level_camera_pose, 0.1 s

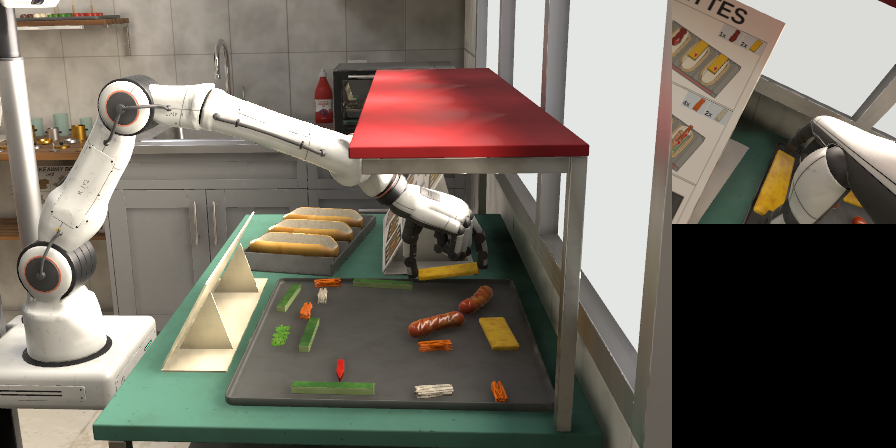R 203 487 1435, 17 96 21, 98 -15 -10, 78, tips 22 -2 176, 22 130 178, 9 64 89, -14 60 80, -31 60 73. Base. Camera 540, -1 27 96, 100 2 0
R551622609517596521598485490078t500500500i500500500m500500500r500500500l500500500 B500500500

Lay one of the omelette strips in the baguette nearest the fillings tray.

R541618612518596522598485487063t500507501i500492500r499502499
